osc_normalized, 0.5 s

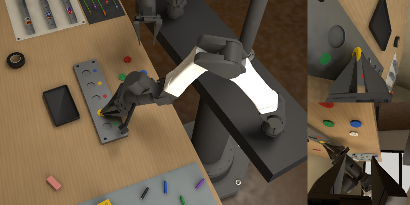R 256 -181 106, 37 67 -64, -88 48 -1, 47. L 501 -39 25, 57 -59 -57, 40 -41 82, 9. Camera 771 685 1231, -30 -47 -83, -86 50 3

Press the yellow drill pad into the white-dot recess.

[-0.002, 0.000, -0.001, 0.000, 0.000, 0.000, -0.24, 0.024, -0.019, -0.002, 0.001, -0.009, 0.007, 0.76]
